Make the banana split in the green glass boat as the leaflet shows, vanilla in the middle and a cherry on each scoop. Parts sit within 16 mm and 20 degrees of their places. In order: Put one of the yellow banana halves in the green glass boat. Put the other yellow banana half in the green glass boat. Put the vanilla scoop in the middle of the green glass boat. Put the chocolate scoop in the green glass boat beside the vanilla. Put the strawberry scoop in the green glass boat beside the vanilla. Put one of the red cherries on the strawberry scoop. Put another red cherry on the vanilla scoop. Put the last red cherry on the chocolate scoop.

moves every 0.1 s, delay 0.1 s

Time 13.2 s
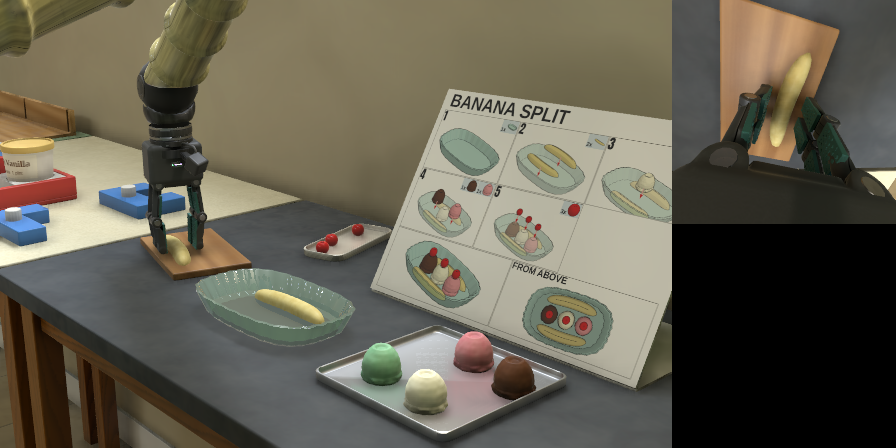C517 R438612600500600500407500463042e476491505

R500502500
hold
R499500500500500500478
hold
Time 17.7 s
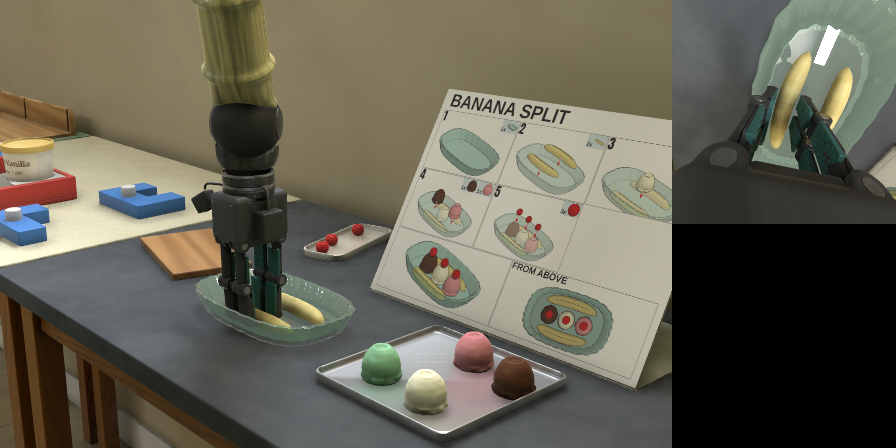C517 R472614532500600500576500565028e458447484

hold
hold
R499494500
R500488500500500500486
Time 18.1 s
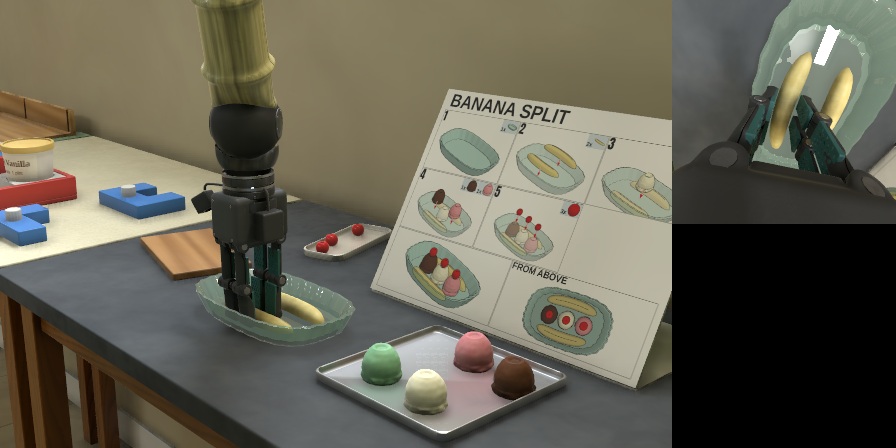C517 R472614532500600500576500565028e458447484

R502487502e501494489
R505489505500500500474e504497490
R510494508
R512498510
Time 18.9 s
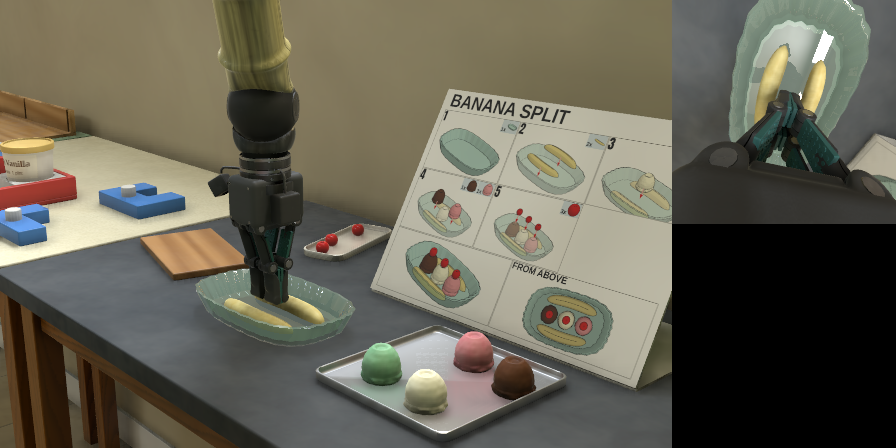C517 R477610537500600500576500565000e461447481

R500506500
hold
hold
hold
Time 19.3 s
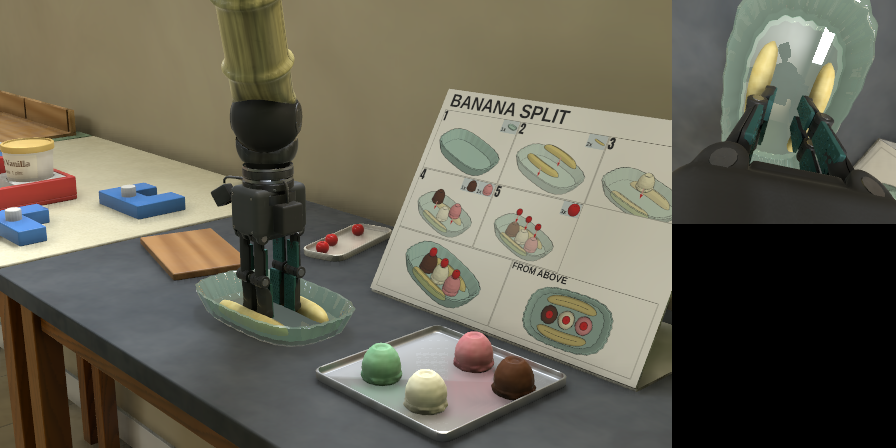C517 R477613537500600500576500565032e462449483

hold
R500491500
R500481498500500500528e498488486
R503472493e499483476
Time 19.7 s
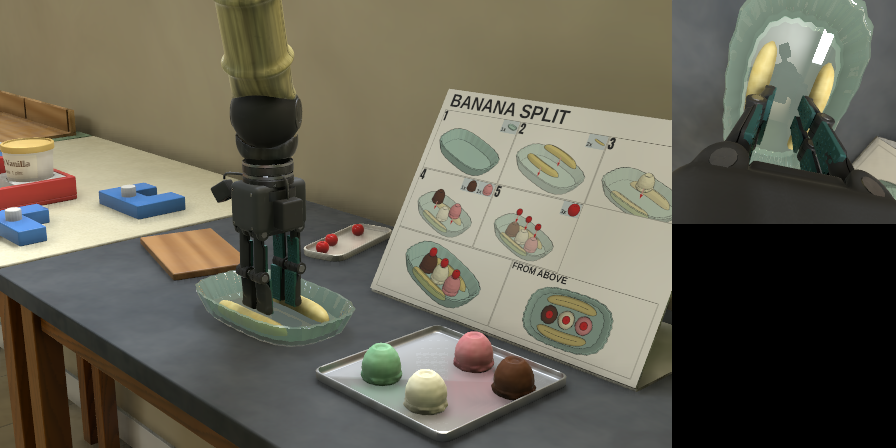C517 R477610537500600500576500565032e461448482

R509468486e500480468
R518473475e505482462
R525480465e510487459
R529489459e514492460
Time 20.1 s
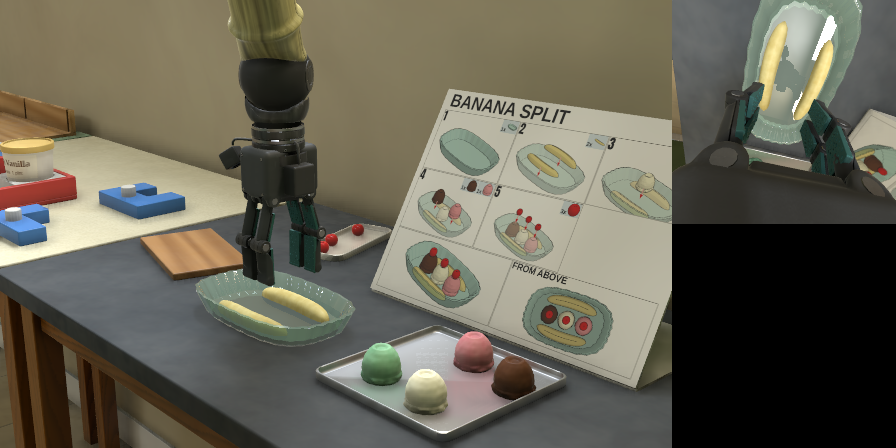C517 R483598529500600500576500565060e462440469

R529496458e515496462
R529499457e515498464
R529499457e513499464
R529499457e512500464
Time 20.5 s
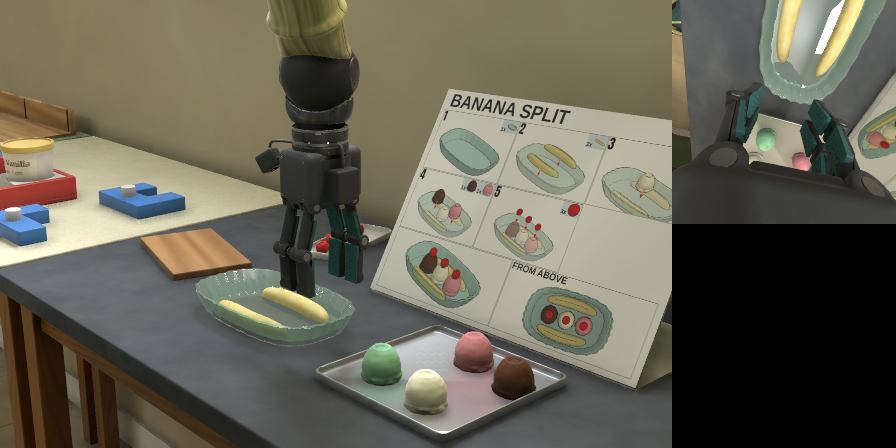C517 R495596510499600500576500565060e468438452

R529500457e512502464
R530500457e511502464
R529500459e510503465
R527502462e509504468
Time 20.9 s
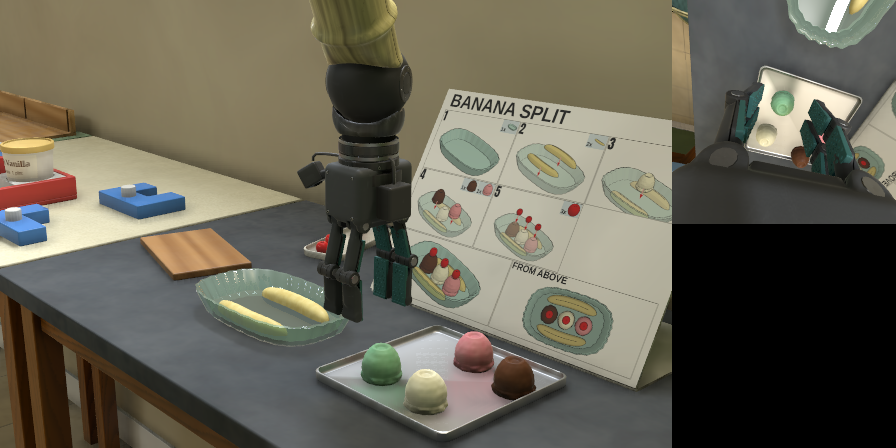C517 R508596491499600500576500565060e474439435

R524503466e508505473
R520505472e507506479
R515506478e506506485
R510508485e505505493
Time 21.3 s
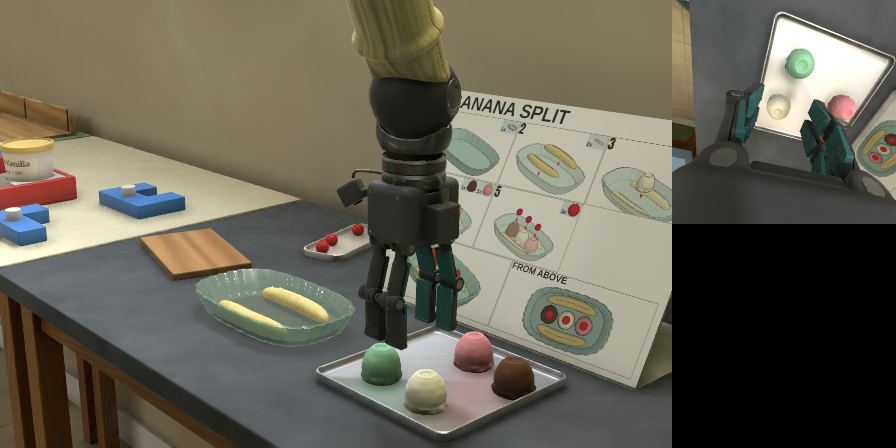C517 R519599476499600500576500565060e479442420

R506507491e505504498
R503505496
hold
hold
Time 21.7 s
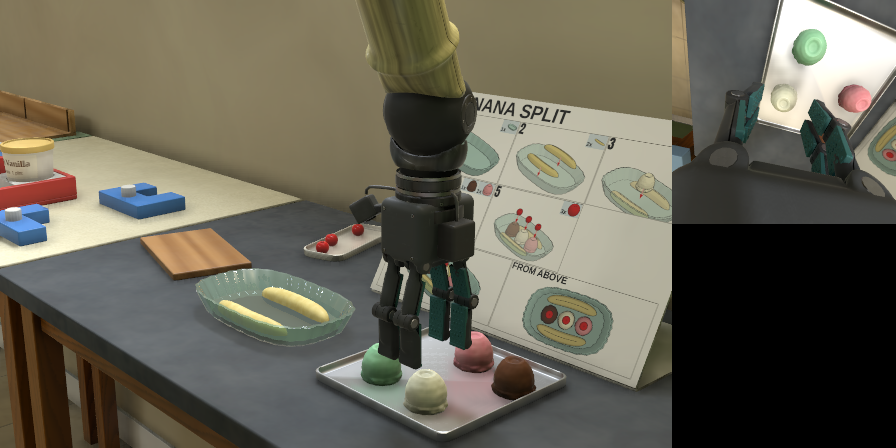C517 R520601473499600500576501565060e480444419

hold
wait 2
R500499501
hold
hold
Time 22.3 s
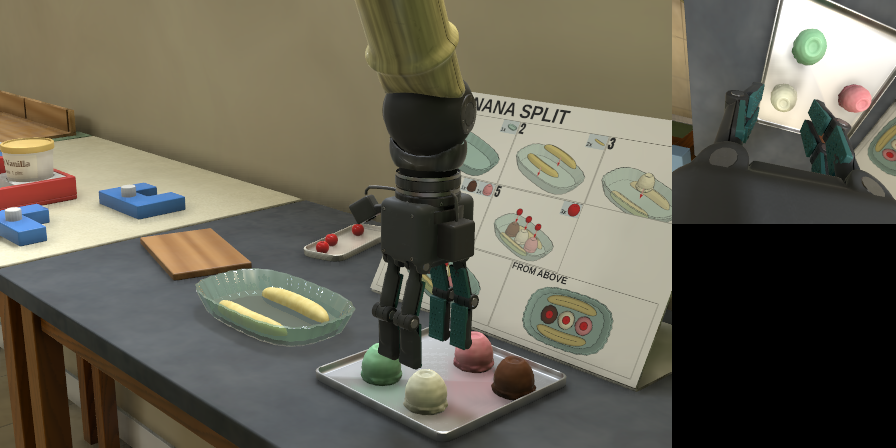C517 R520601474500600500576501565060e480444420

hold
R499508500
R499516499
R500520499
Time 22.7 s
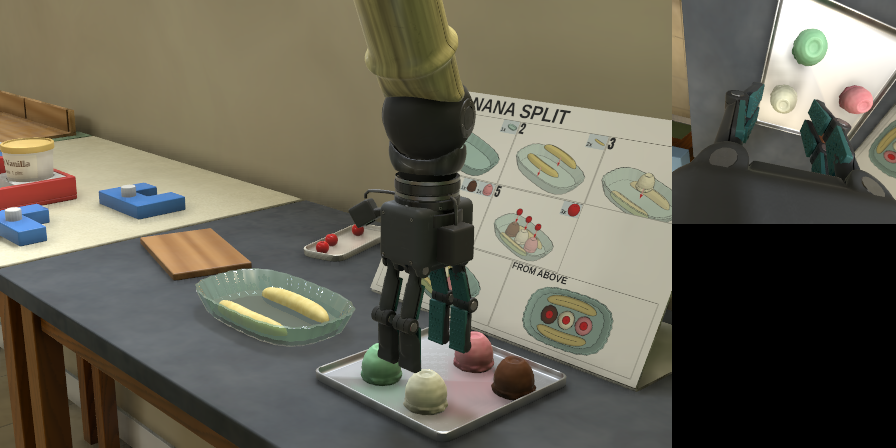C517 R520603474500600500576501565060e481444420

R500520500
R500516500e508509507
R499511500e506507504
R499505500
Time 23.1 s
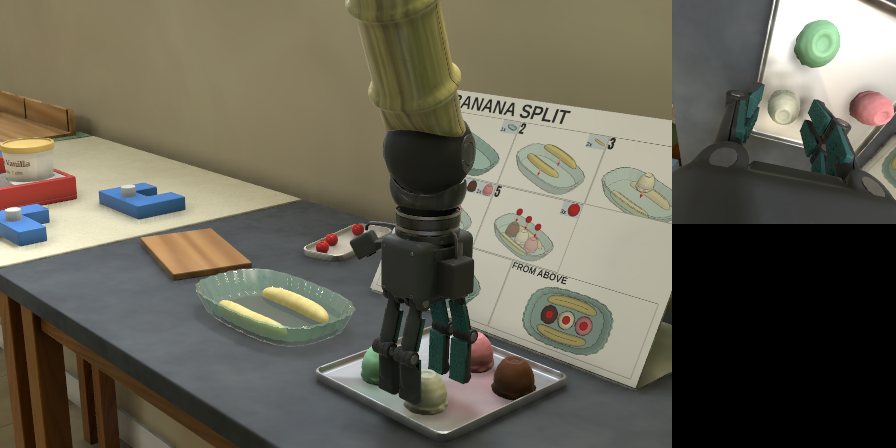C517 R520611473499600500576501565060e485448425

hold
hold
R500500500500500500477
R500500500
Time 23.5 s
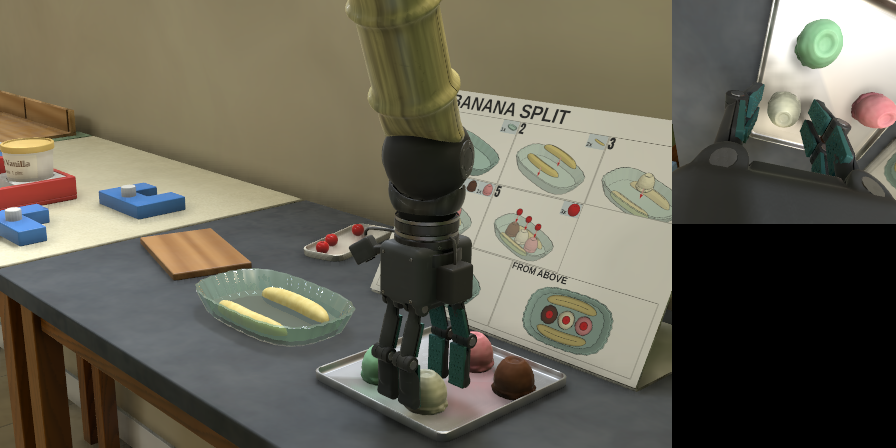C517 R520612473500600500576500565060e485449426

hold
hold
hold
hold
R500490500500500500495
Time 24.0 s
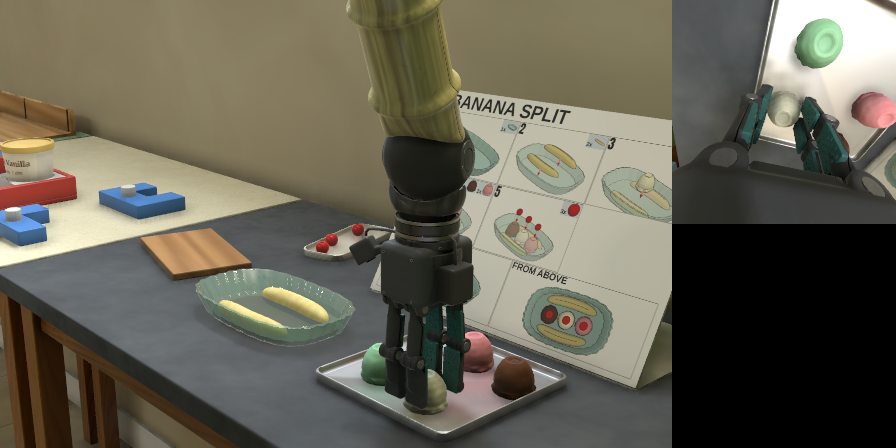C517 R520612473500600500576501565040e485449426

R499480501
R496470506
R491466512e482481492
R483470525e482482504
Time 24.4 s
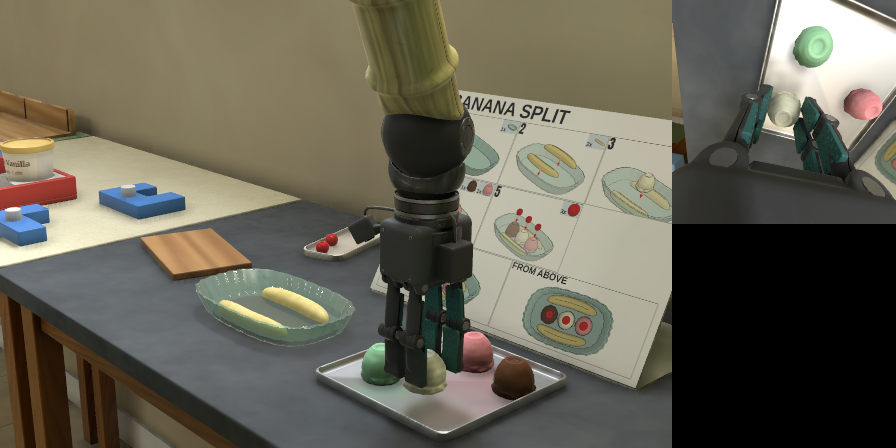C517 R520604474500600500576500565040e481445423

R476479535e484485519
R472489542500500500500e486490530
R470495544e488494534
R470498543e490496536
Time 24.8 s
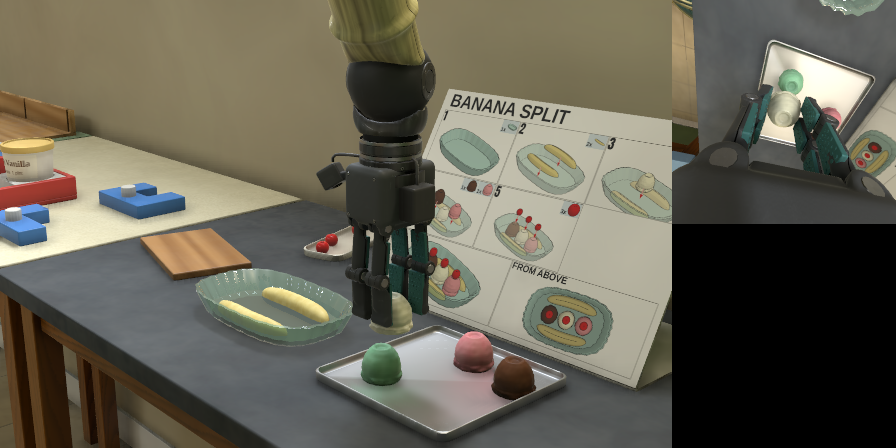C517 R510595488500600500576500565040e474438430

R470499543e490497536
R470500544e489499536
R470501544e488501536
R470500544e487501535
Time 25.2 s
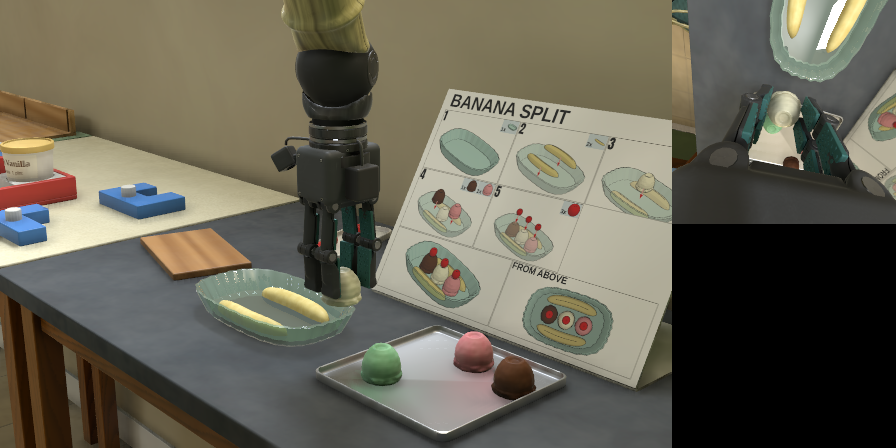C517 R497594507500600500576500565040e468436447

R471501543e487502533
R473502539e488504531
R476504535e490505528
R480505529e492505525
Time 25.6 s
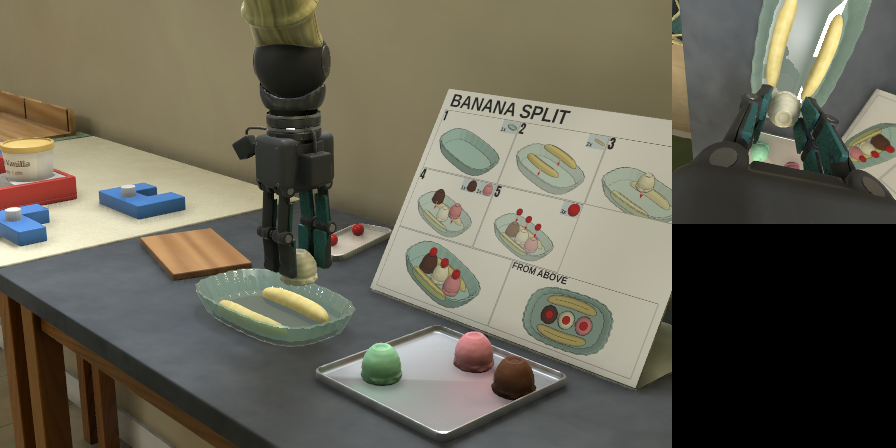C517 R485595525500600500576500565040e462437462

R484507523e494506521
R489507516e497506516
R493507509e499506511
R497505504e500503505
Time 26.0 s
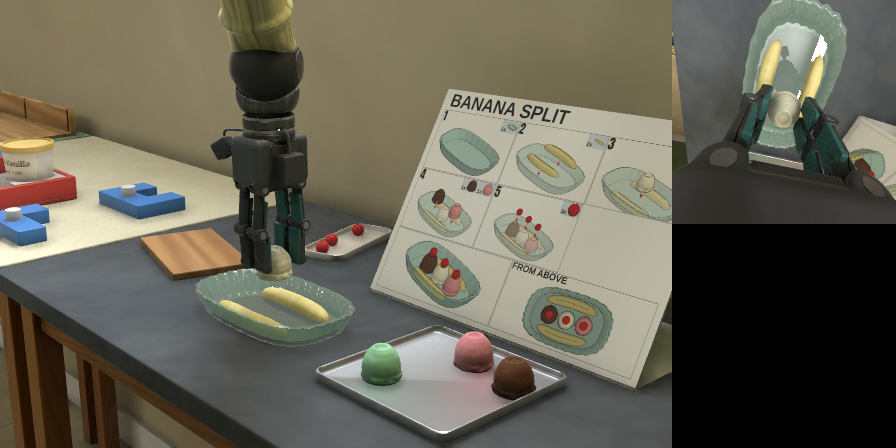C517 R478597536500600500576500565040e459440472

Re500502502
hold
hold
hold
hold
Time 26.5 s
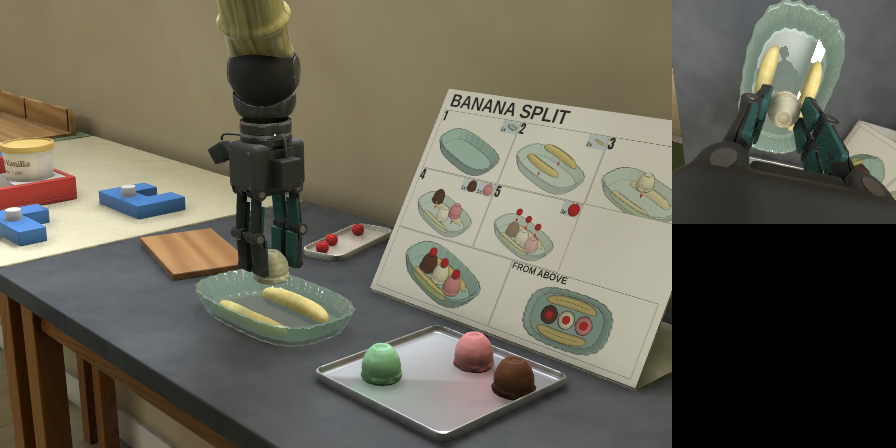C517 R477599537500600500576500565040e459441474

hold
R500500499
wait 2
R500499500
R500501500
R499508501
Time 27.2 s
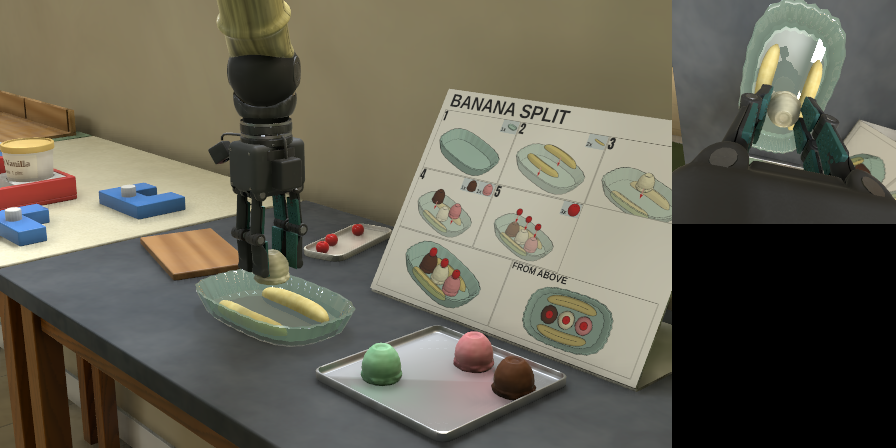C517 R477599537500600500576500565040e459440473

R499517501
R499522501
R499522501e506513514
R500516500
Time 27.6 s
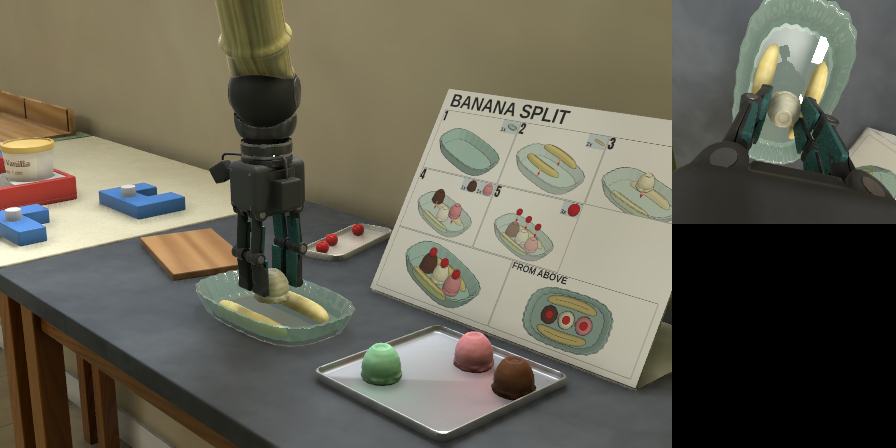C517 R477606537500600500576500565040e460444478

R500510499500500500510
R499505500500500500509
hold
hold
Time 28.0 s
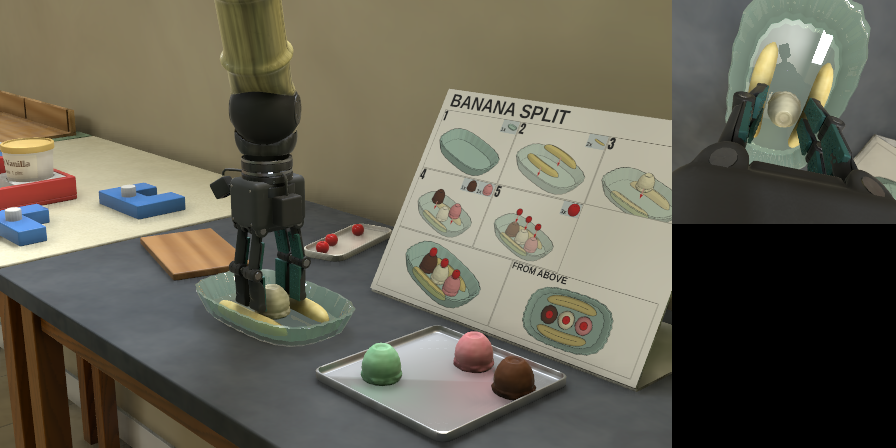C517 R477610537500600500576500565049e462447481

hold
hold
R500491500
R501482499500500500511
R507474494
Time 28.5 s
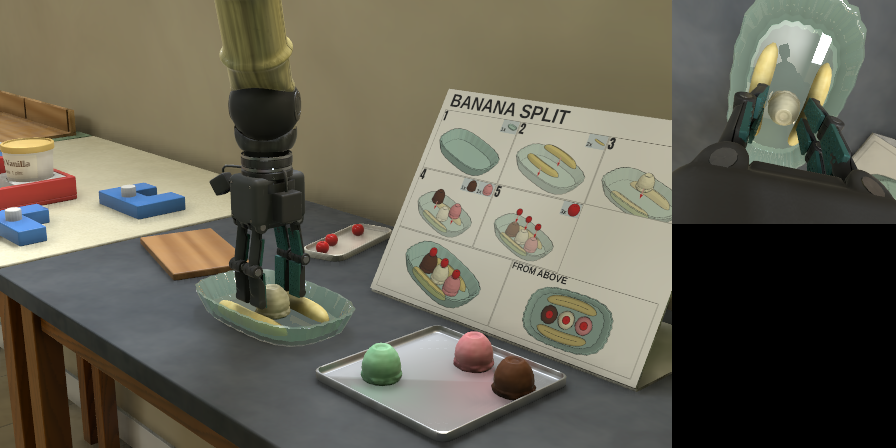C517 R477608537500600500576500565049e461446480

R515472487e504486469
R527478479e512490464
R535486471e518495463
R539493468e520499465
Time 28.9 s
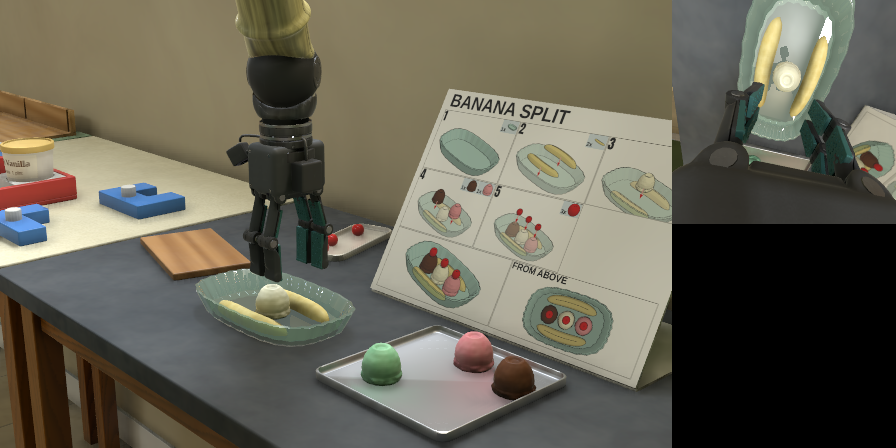C517 R488597528500600500576500565060e465440464

R539497468e520503467
R539499468e519505468
R539499468e518505469
R539500468e517506469
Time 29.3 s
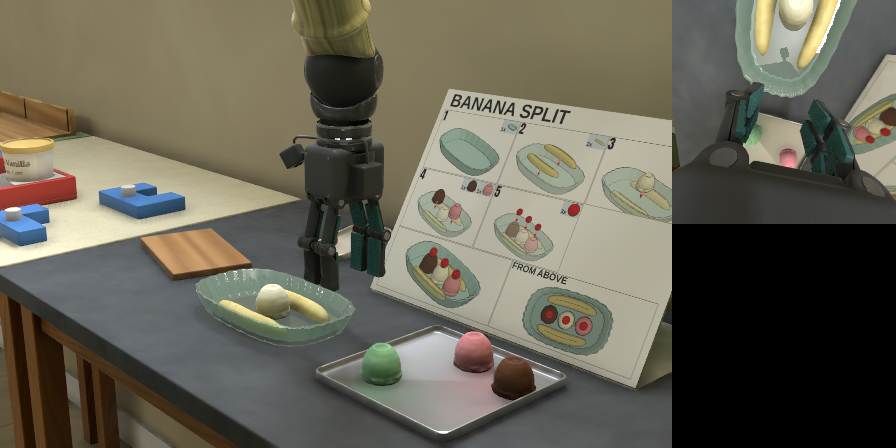C517 R503596516499600500576500565060e472441453

R540500468e516507470
R539500468e515508470
R539499468e514508470
R539500468e513509471
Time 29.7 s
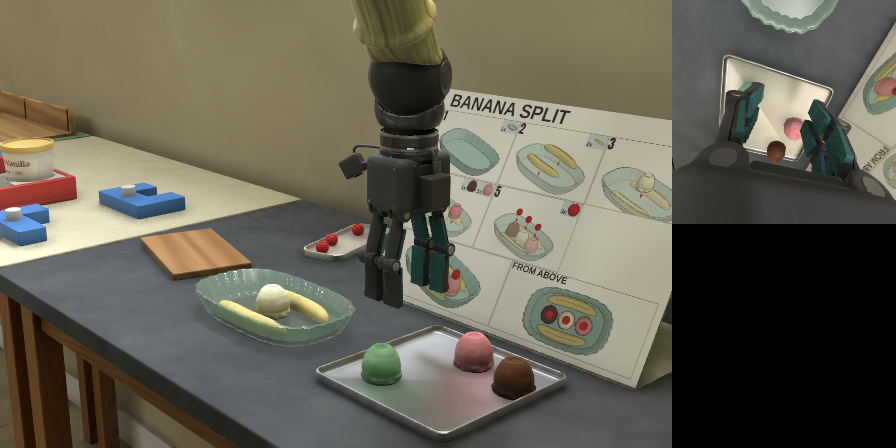C517 R520596502499600500576500565060e480445438

R538500469e513510472
R535502471e512511475
R531504475e510511480
R525505479e509510485
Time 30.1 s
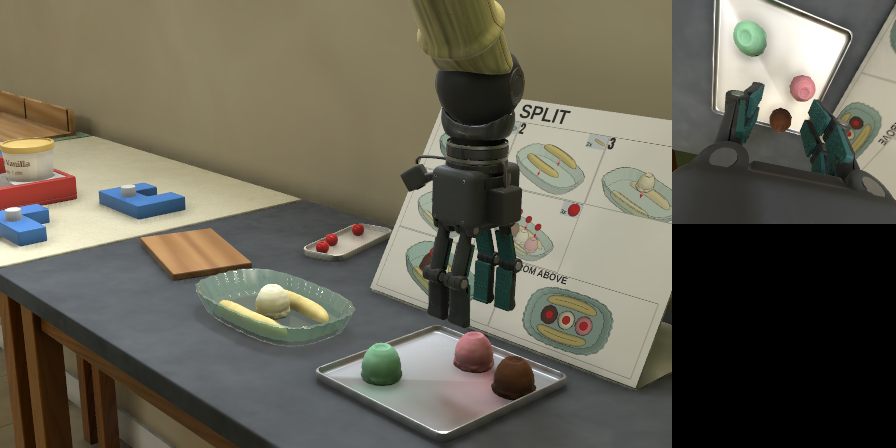C517 R536597488499600500576500565060e486450425

R520506484e508509489
R514507489e506508494
R507507494e504506498
R503504498
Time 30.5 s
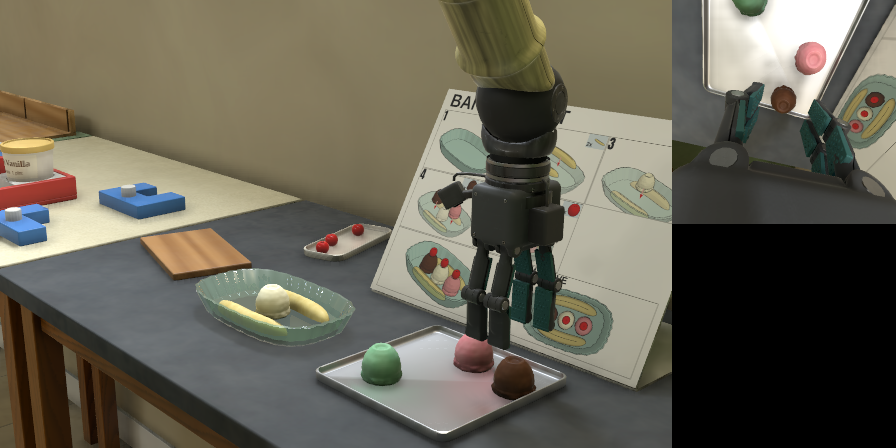C517 R544600481499600500576501565060e490454420

hold
hold
hold
R500500500
hold
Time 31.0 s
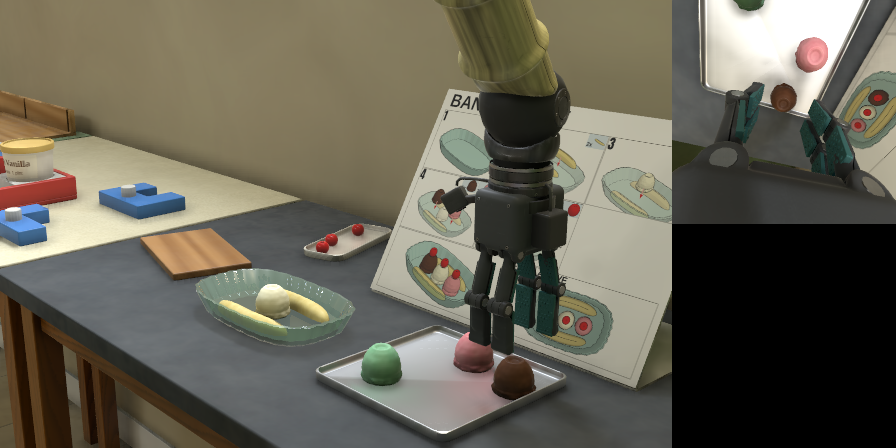C517 R544601481500600500576500565060e490455420

R500504500
R500511500
R500518499
R500520499
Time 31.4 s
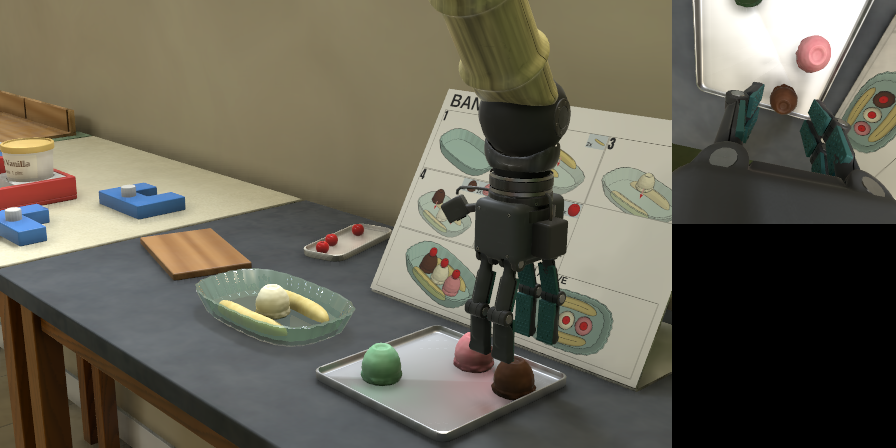C517 R544604481500600500576500565060e491456421

R500518500
R499513500e506508503
R499507500
R499503500
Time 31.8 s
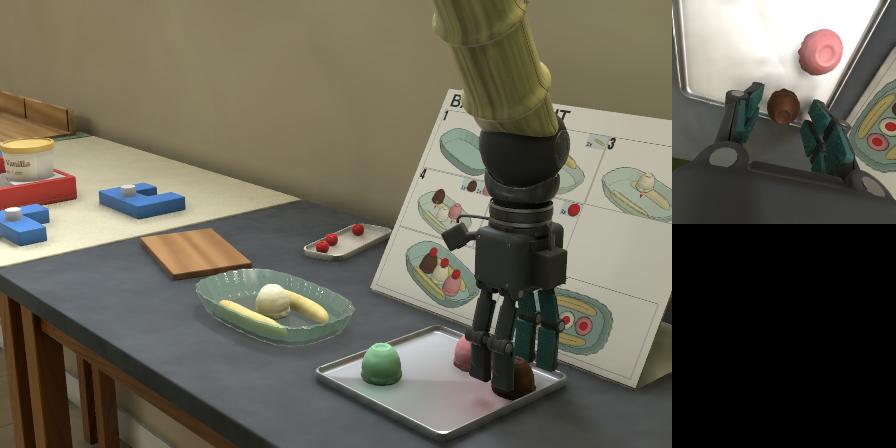C517 R545611481500600500576501565060e494460424

hold
hold
R500499500500500500477
hold
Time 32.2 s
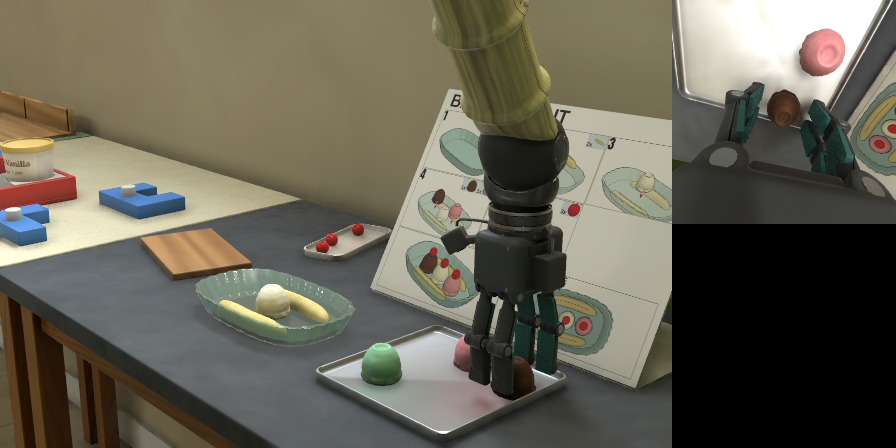C517 R544612481500600500576500565056e494461424

hold
R499500501
hold
R499500500500500500496
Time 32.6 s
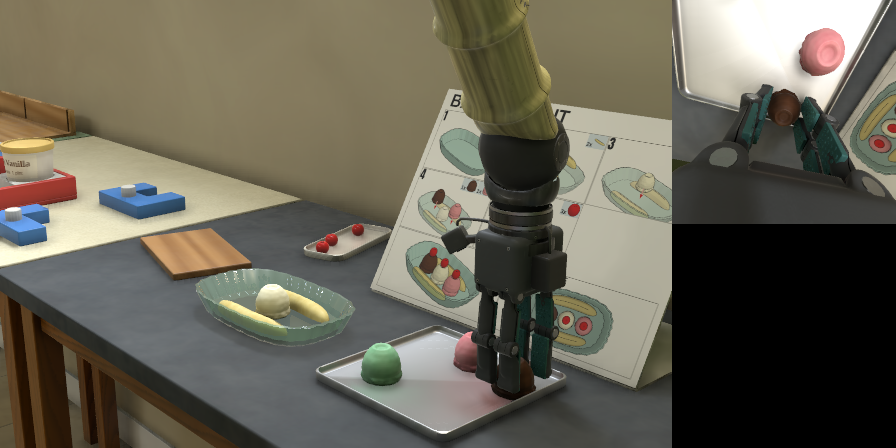C517 R544612481500600500576500565040e494461424

R500500500
hold
hold
R500491500
R499481501
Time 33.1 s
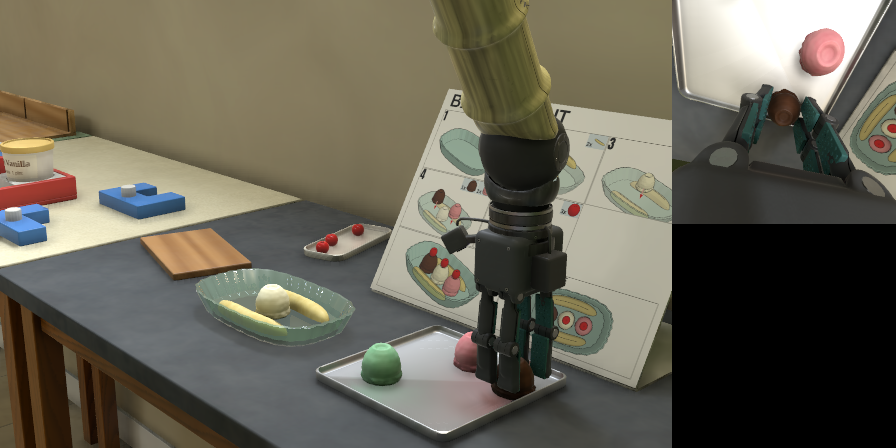C517 R545611481499600500576501565039e494461424

R494470504e488483493
R488465509e484479495
R478470519e482478505
R467478529e482479517
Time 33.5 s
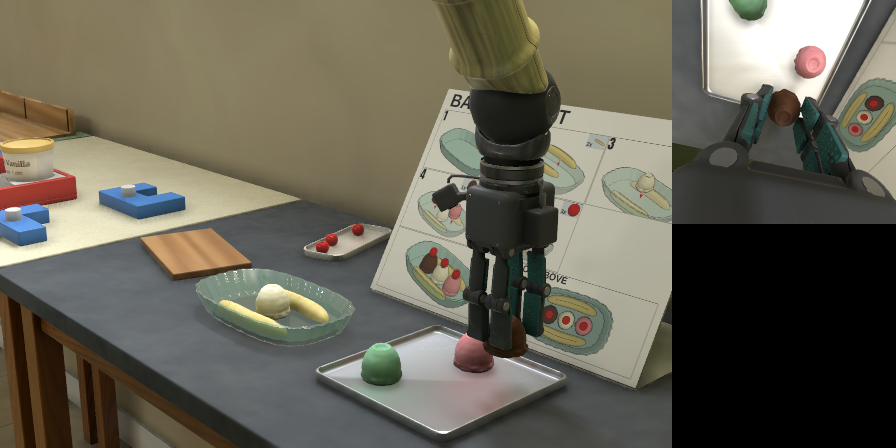C517 R541599483500600500576500565039e489454421

R462488534e483482525
R460494534500500500500e485486528
R460498534e486489529
R460499534e486491531
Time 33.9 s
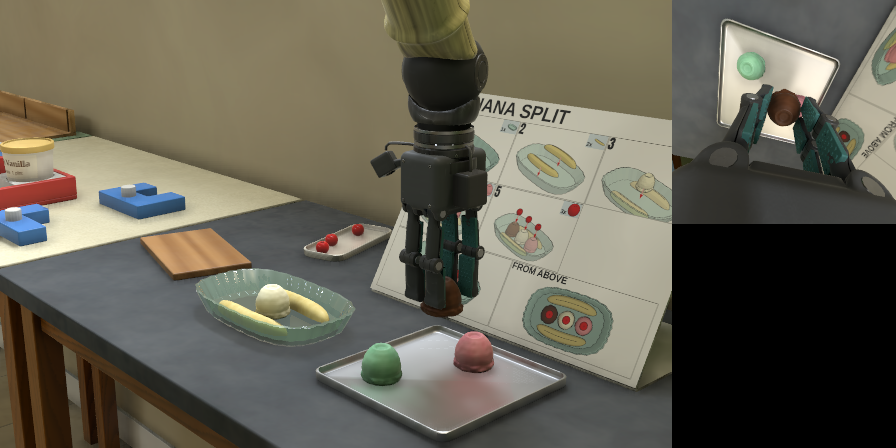C517 R525594498500600500576500565039e482446431

R460501534e486492531
R460500535e485493532
R459500535e484494532
R460500534e483495531
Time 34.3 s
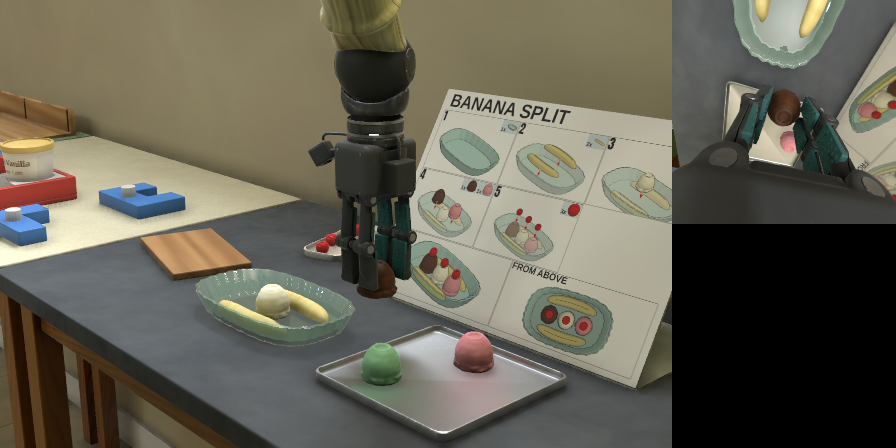C517 R507594513500600500576500565039e475442446

R460500534e482496531
R460500534e481496531
R461500534e481497531
R461500534e481499530
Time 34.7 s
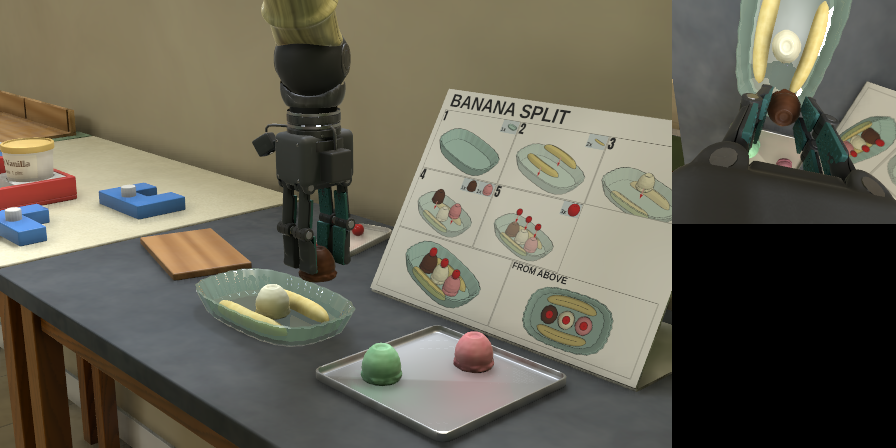C517 R490594528500600500576500565039e466439460

R463502531e482500527
R467503527e484502525
R474505522e488503522
R479507518e491505519
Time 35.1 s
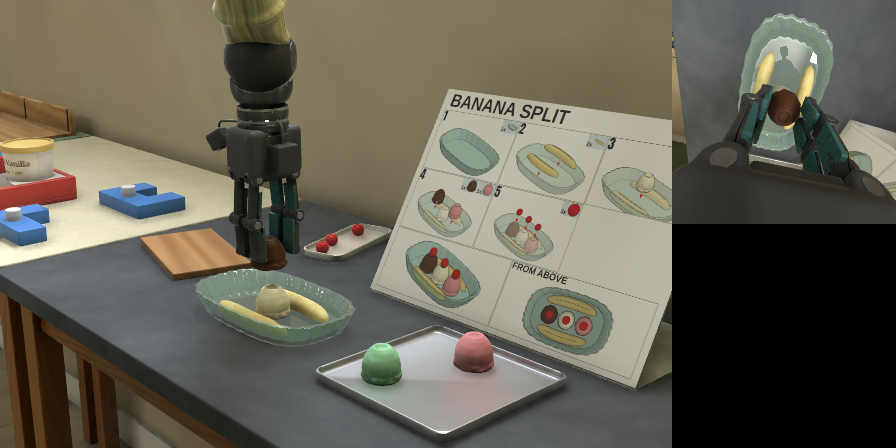C517 R475595541500600500576500565039e457439473

R485508513e495505514
R491507508
R496504503
hold
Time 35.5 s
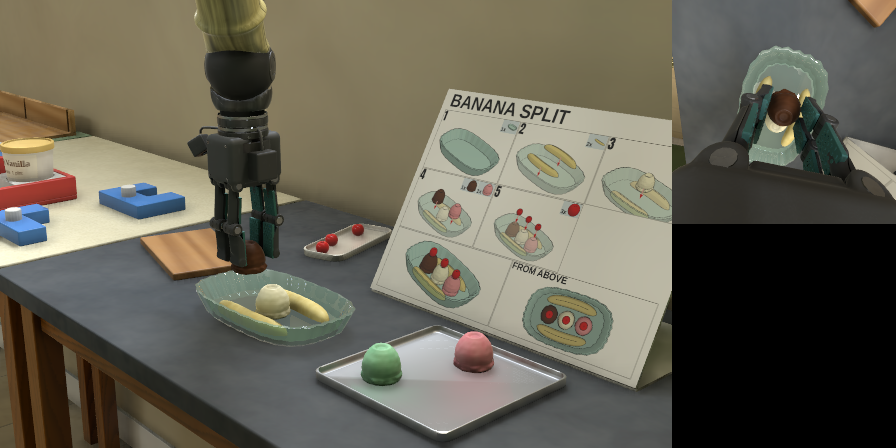C517 R469599546500600500576500565039e454441480

hold
R501509500
R501518501
R500522501
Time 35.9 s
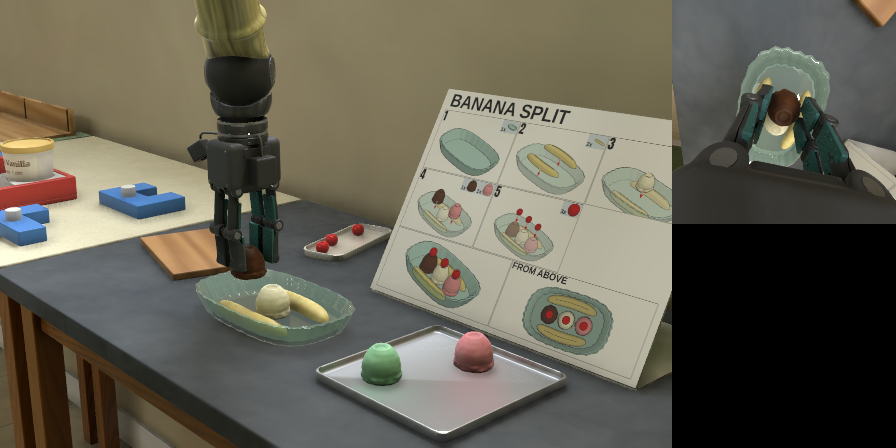C517 R469601546500600500576500565039e455442482

R500521501
R499516500
R499511500500500500510
R500505499500500500509
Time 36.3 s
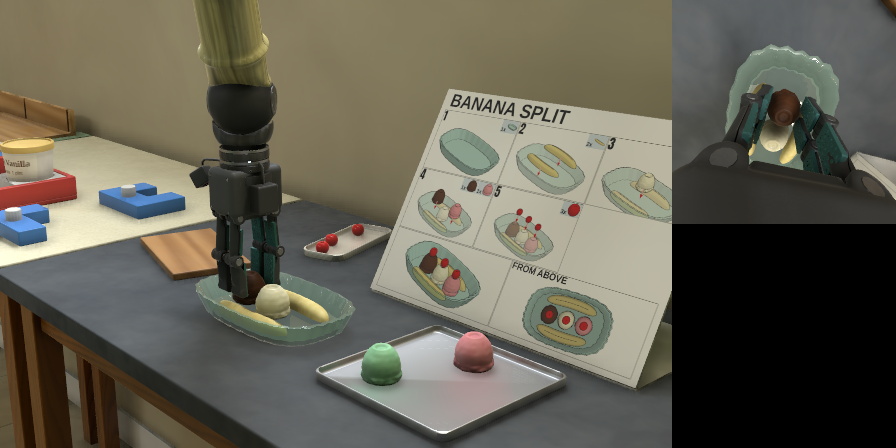C517 R469609546500600500576500565039e456447488

hold
R500500500
hold
hold
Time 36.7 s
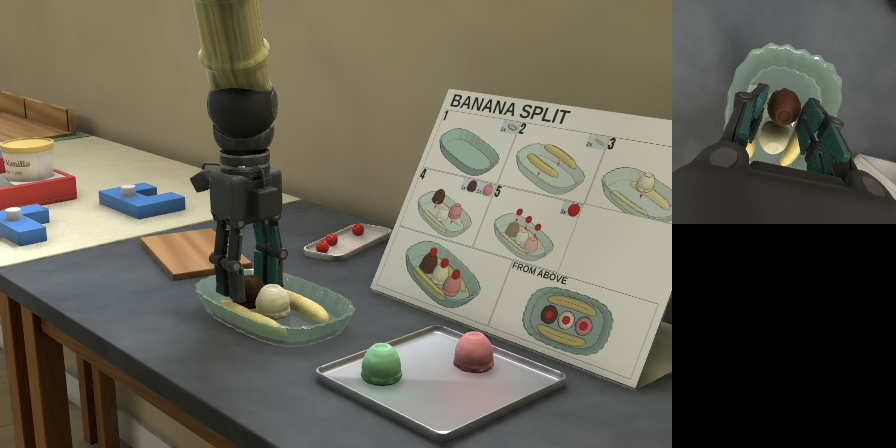C517 R470610546500600500576500565049e456448488

hold
hold
R499490500e500495492
R501480499500500500512e500489485
R510473492e503485477
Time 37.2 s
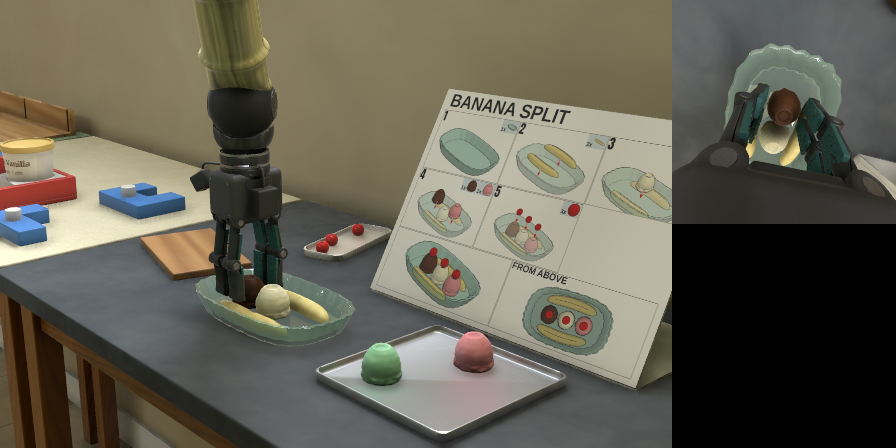C517 R469609546500600500576500565049e456447487

R520472485e508485470
R531478478e515490465
R539487473e521496464
R543494470e524501466
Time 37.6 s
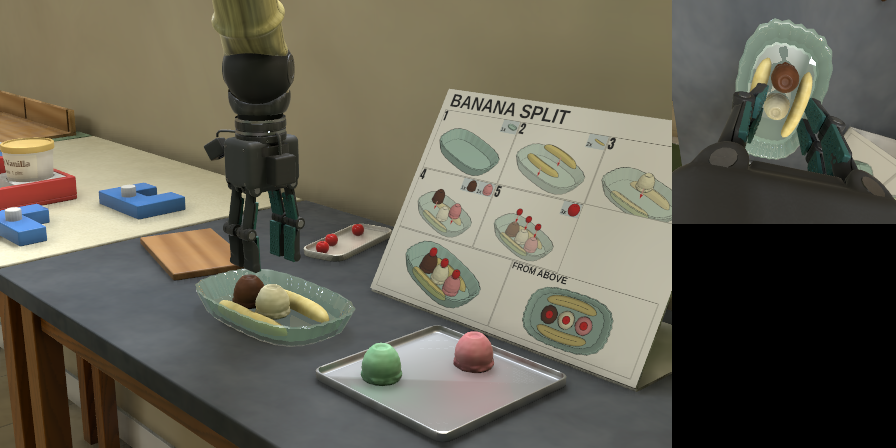C517 R477598540500600500576500565058e459441475

R544497469e524503468
R543499469e522505470
R544500469e521506470
R544500469e520507470
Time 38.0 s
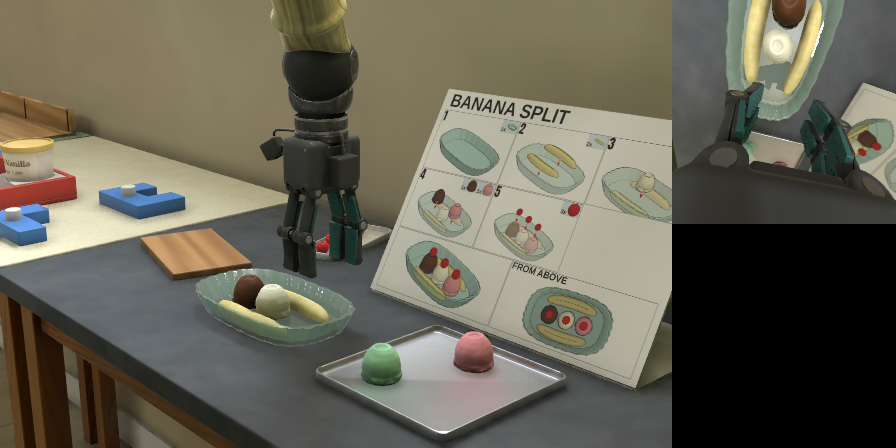C517 R496596527499600501576500565061e470442460

R544500469e520508469
R543500469e519509470
R543500469e517509471
R540501472e516510474
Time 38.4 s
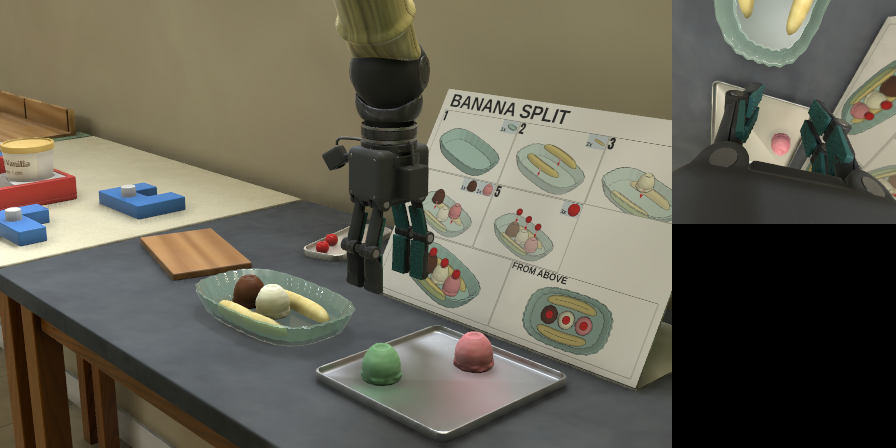C517 R516596513499600500576500565061e479446446

R536503475e514511478
R530505479e512510484
R523507483e510509489
R516508488e508508494
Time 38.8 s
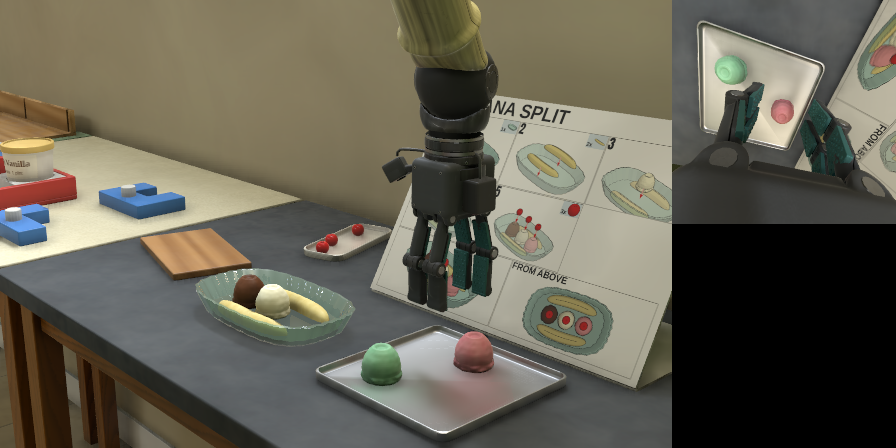C517 R533598501499600500576500565061e487452434

R509508494e505506498
R504504498e502503500
Re500500501
hold
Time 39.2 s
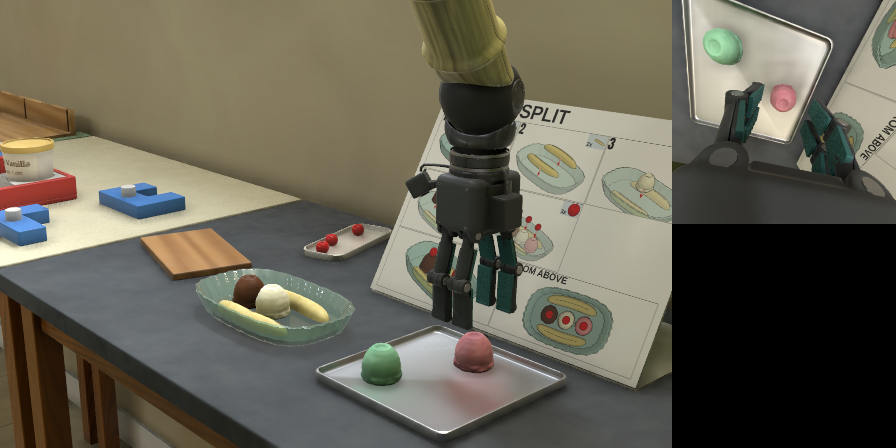C517 R536601498499600500576500565061e488454433

hold
hold
hold
R500508500
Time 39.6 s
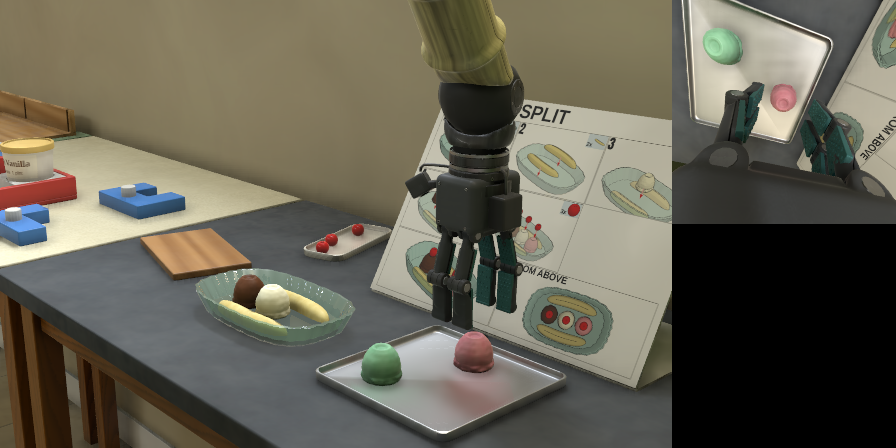C517 R536601498500600500576500565061e488454433

R500516499
R500520499
R500519500e507511506
R499516500e506510505
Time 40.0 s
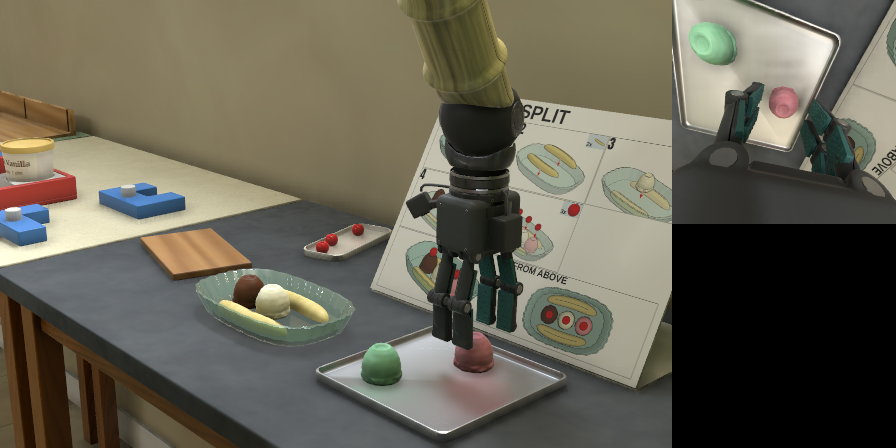C517 R537608498500600500576500565061e490457436

R500510500e504506504
R500505500e502503502
Re500501501
R499500500
